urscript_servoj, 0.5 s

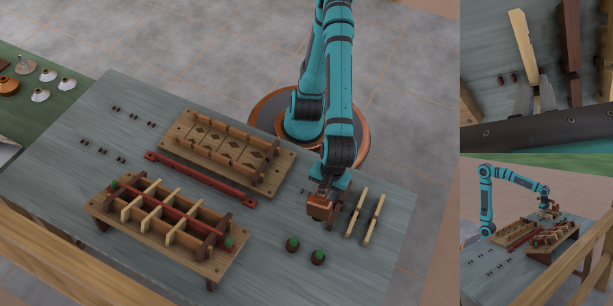R joints -41 0 110 0 70 24, 500 383 44, 0 0 -100, -29 96 0, 11. Camera 1168 652 1175, -41 -42 -81, -71 70 0
servoj([-0.7177, 0.0055, 1.9122, -0.0016, 1.2204, 0.4218])
rq_move(231)

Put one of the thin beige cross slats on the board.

servoj([-0.5253, -0.0899, 1.9045, -0.0022, 1.3230, 0.2336])
rq_move(255)
